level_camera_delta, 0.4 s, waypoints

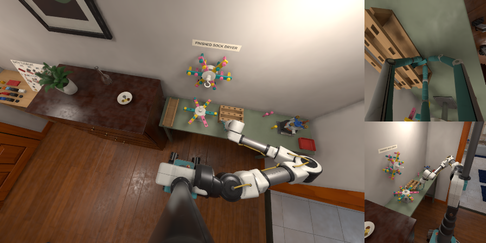R 376 1025 368, 8 92 37, -94 19 -28, 21, tips 0 -17 200, 15 8 200, -15 9 200. Base. Camera 1851, -1 93 36, 100 1 0

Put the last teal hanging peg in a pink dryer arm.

R501506503500500500501t500500500i500500500m500500500 B500500500
